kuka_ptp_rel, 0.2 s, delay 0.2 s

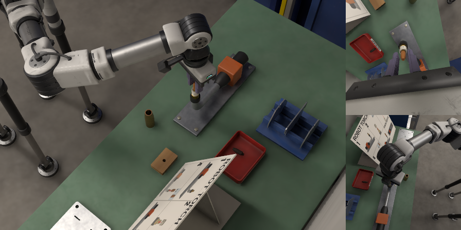R joints 39 103 -81 85 -78 100 -21, 795 48 182, 0 1 -100, -93 36 0, 22. Torso joints 571. Camera 1166 -556 1265, -30 40 -87, 83 55 -3

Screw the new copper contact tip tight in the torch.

PTP_REL {A1 0.27, A2 0.27, A3 -0.30, A4 0.42, A5 0.16, A6 -0.61, A7 -23.75}
